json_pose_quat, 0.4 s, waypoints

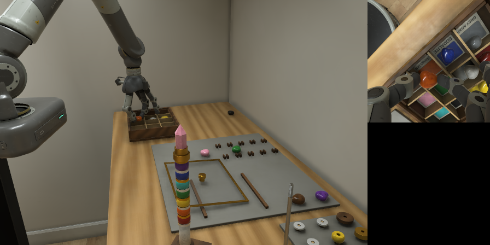R 325 464 76, 0 0 -100, 54 84 0, 28, tips 0 -27 176, 30 96 176, 0 25 178, -30 94 176. Base. Camera 555 -752 486, -3 94 -35, 100 2 -3
{"arm": {"position": [0.325, 0.464, 0.076], "rotation": [0.000, -0.280, -0.960, -0.001], "gripper": 0.028, "thumb": [0.000, -0.027, 0.176], "index": [0.030, 0.096, 0.176], "middle": [0.000, 0.025, 0.178], "ring": [-0.030, 0.094, 0.176]}, "base": [0.000, 0.000, 0.000]}

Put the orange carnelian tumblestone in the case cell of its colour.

{"arm": {"position": [0.323, 0.465, 0.062], "gripper": 0.013, "thumb": [0.000, -0.020, 0.173], "middle": [0.000, 0.013, 0.175]}, "base": [0.000, 0.000, -0.001]}
